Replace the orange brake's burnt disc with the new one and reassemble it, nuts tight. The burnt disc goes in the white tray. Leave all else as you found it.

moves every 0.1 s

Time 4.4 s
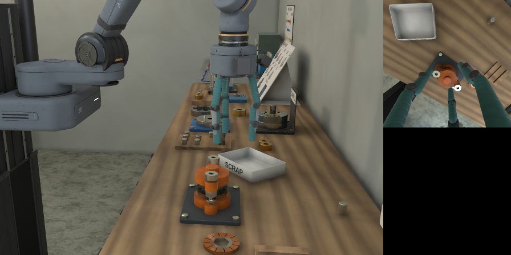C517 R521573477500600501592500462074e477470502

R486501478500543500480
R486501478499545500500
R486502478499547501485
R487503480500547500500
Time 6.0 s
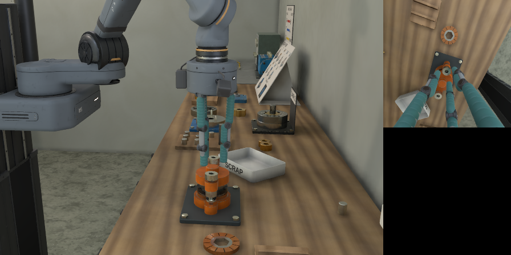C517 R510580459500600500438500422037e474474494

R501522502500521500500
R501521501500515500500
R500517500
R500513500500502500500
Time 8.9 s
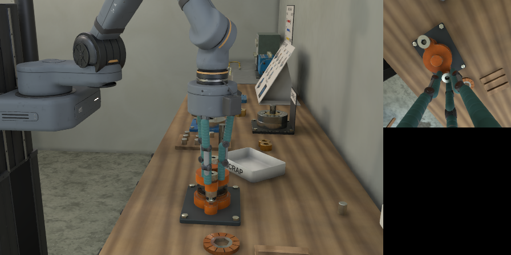C517 R510590459500600501598500521026e477475486

R501499501499443500500
R501499501500443500500
R501499501500443500500
R501499501499443500500
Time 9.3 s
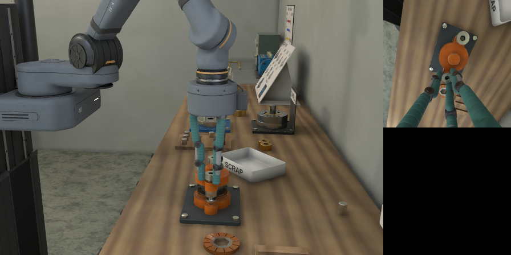C517 R510590459500600500546500589026e476474484

R501500501499443500500
R501500501500443500500
R501499501500444500500
R501499501499443500500
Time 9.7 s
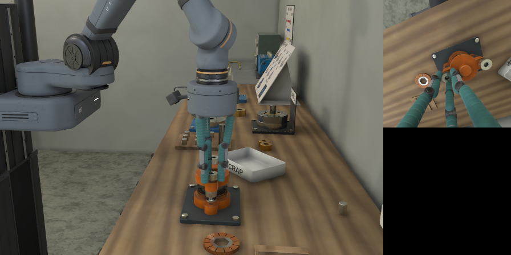C517 R510590459500600500462500593026e475474482

R501500501499443500500
R501500501500443500500
R501499501499444500500
R501499501499444500500
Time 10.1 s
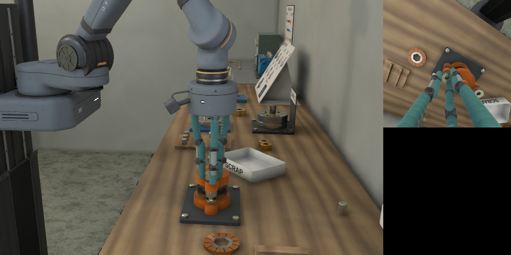C517 R510590459500600500405500531026e474474480

R501499501500443500500
R501499501499443500500
R501499501499447500500
R501499501500467500500
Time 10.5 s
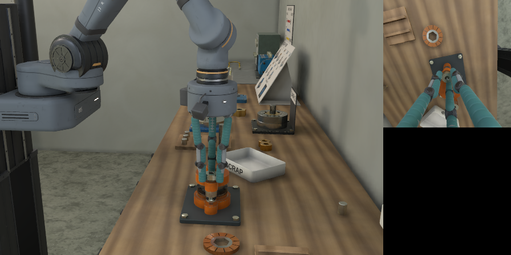C517 R510590459500600501412500453026e473474478

R501499501500489500500
hold
hold
R501500501500505500510
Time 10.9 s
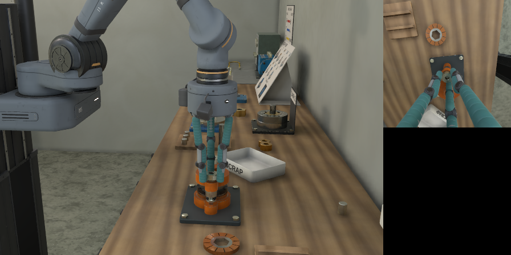C517 R510590459500600501413500450027e473474478

R501500501500512500508
R501500501500529500500
R500500500500547500500
R500500499500555500500
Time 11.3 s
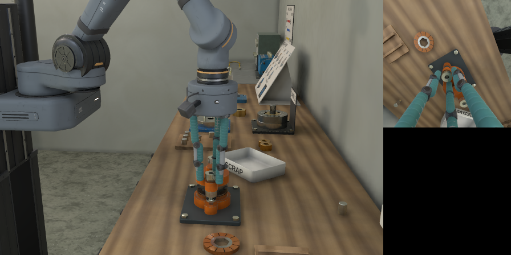C517 R510590460500600501400500500035e473474479

R500500499500556500500
R500500500500556500500
R500500500500555500500
R499500500500555500500
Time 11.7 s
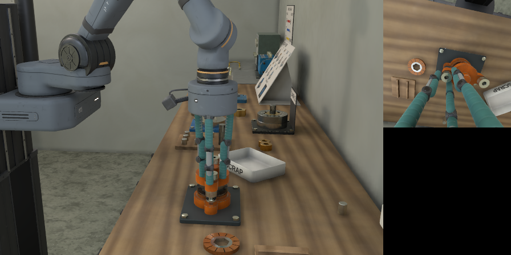C517 R510590459500600500435500576035e475474481

R499500500500555500500
R500500500500556500500
R500500500500556500500
R500500500500555500500
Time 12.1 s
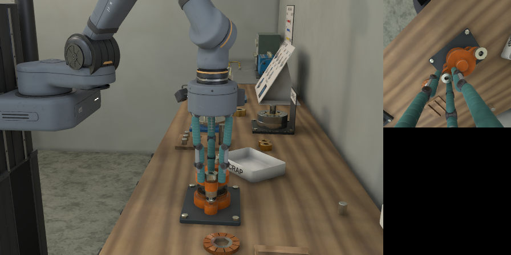C517 R510590460500600500514500599035e476474483

R500500500500555500500
R500500500500555500500
R500500500500556500500
R500500500500555500500
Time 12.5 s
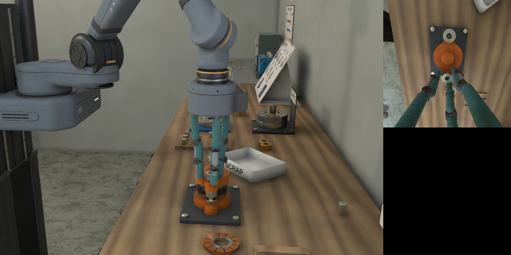C517 R510590460500600501584500555035e477474485

R500500500500555500500
R500500499499556500500
R500500499499556500500
R500500500500555500500
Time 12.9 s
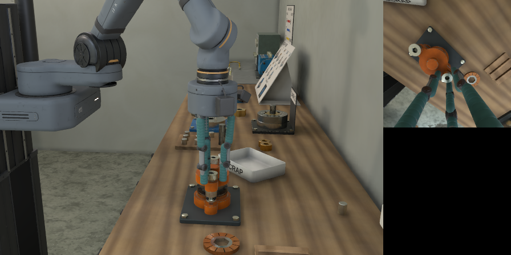C517 R510590459500600500596501472035e477475487

R500500500500555499500
R500500500500555499500
R500500500500555500500
R500501500500556501500
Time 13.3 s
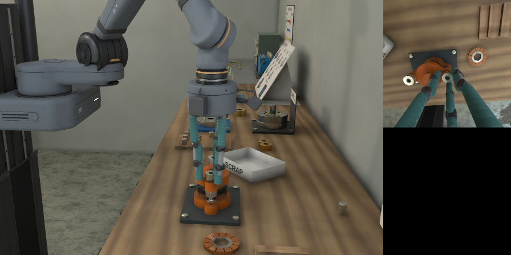C517 R510590459500600501543501410035e477476489

R500501500500555500500
R500500500499555500500
R500499500500556500500
R500500500500556500500
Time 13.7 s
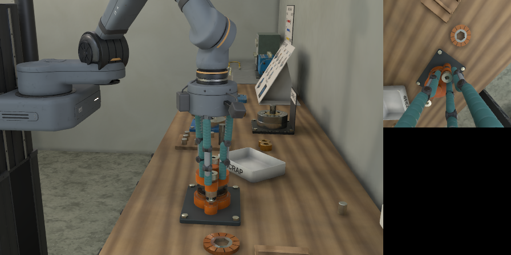C517 R510590459500600501460501409035e478478491

R500501500500551500500
R500500500500531500500
R500499500500511500500
hold
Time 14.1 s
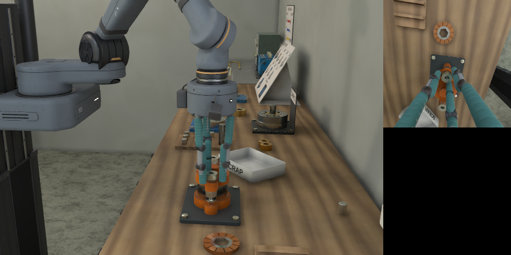C517 R510590459500600501428500431035e478479492

hold
R500501500500495500466
R500500500500488500500
R500500500500471500500
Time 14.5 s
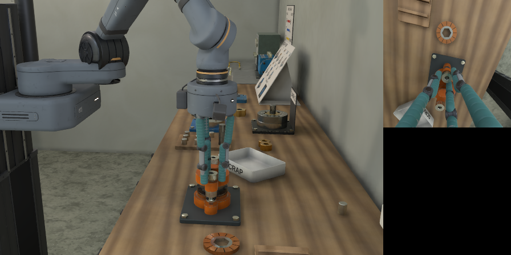C517 R510590459500600500439500421028e478479491

R500500500499453500500
R500500500500445500500
R500500500500443501500
R500500500500442501500
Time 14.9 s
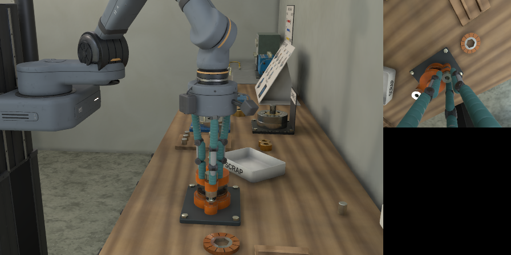C517 R510590459500600500518500402026e478477490

R500500500500442500500
R500500500500443500500
R500500500500443500500
R500500500500443500500
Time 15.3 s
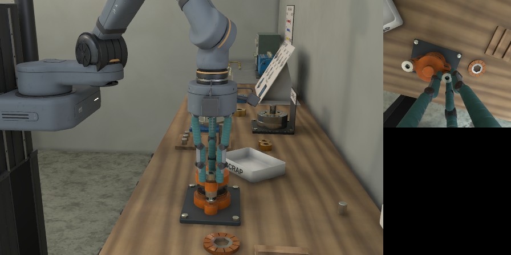C517 R510590459500600500587500451026e477476488

R500500500500443500500
R500500500500443500500
R500500500499443500500
R500500501499443500500
